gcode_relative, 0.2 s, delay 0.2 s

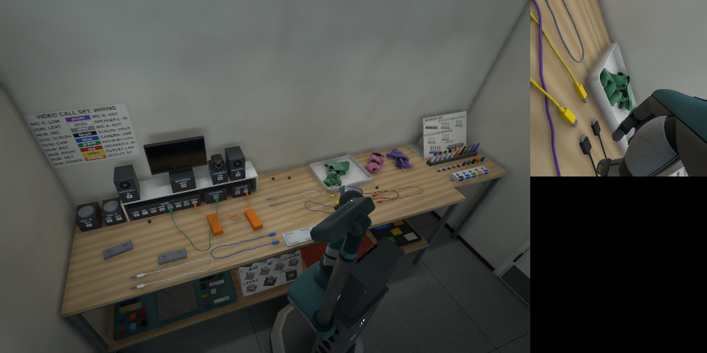R 320 -437 103, -13 -55 -83, 90 -42 14, 16, tips 15 25 124, 16 68 125, 6 43 75. Base. Camera -285 706 1282, 58 -48 -66, -62 -78 3

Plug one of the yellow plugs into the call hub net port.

G91 G1 X22.8 Y10.9 Z-12.9 A-5.0 B4.6 C7.3 S15.8
